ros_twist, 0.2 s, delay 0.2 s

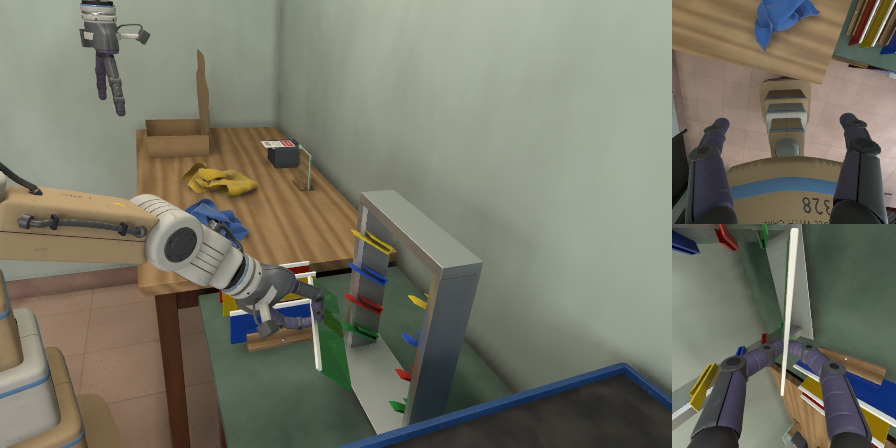R 491 -548 118, 74 -10 -67, -57 42 -70, 0, tips 0 -6 145, 0 9 146. L 347 0 354, 0 0 -100, 0 -100 0, 126, tips 0 75 146, 0 -74 147. Base. Camera 142 -1013 574, 56 70 -44, 80 -60 8

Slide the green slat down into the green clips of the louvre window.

right_twist: {linear: {x: 0.025, y: -0.079, z: -0.046}, angular: {x: -0.25, y: -0.15, z: 0.42}}
right_gripper: {position: 0.000}
right_thumb: {thumb_x: 0.000, thumb_y: 0.000, thumb_z: 0.000}
right_index: {index_x: 0.000, index_y: 0.000, index_z: 0.000}
left_twist: {linear: {x: 0.000, y: 0.000, z: 0.000}, angular: {x: 0.00, y: 0.00, z: 0.00}}
left_gripper: {position: 0.126}
left_thumb: {thumb_x: 0.000, thumb_y: 0.000, thumb_z: 0.000}
left_index: {index_x: 0.000, index_y: 0.000, index_z: 0.000}
cmd_vel: {linear: {x: 0.000, y: 0.000}, angular: {z: 0.00}}
